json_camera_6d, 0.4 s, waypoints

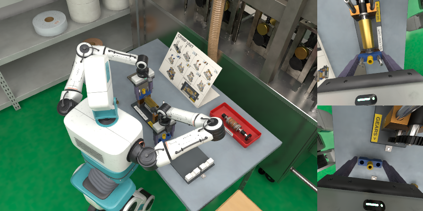R 30 191 1667, 0 64 77, 80 -46 39, 100. L -88 -69 1756, 0 64 77, -80 46 -39, 84. Base. Camera 1422, 0 -64 -77
{"right": {"position": [0.030, 0.191, 1.667], "rotation": [-0.603, -0.616, 0.507, 0.798, -0.463, 0.387], "gripper": 0.100}, "left": {"position": [-0.088, -0.069, 1.756], "rotation": [0.603, 0.616, -0.507, -0.798, 0.464, -0.385], "gripper": 0.084}, "base": [0.000, 0.000, 0.000]}

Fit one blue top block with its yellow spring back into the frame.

{"right": {"position": [0.030, 0.190, 1.666], "rotation": [-0.603, -0.616, 0.506, 0.798, -0.462, 0.388], "gripper": 0.100}, "left": {"position": [-0.088, -0.069, 1.756], "rotation": [0.603, 0.616, -0.506, -0.798, 0.465, -0.384], "gripper": 0.104}, "base": [0.000, 0.000, 0.000]}
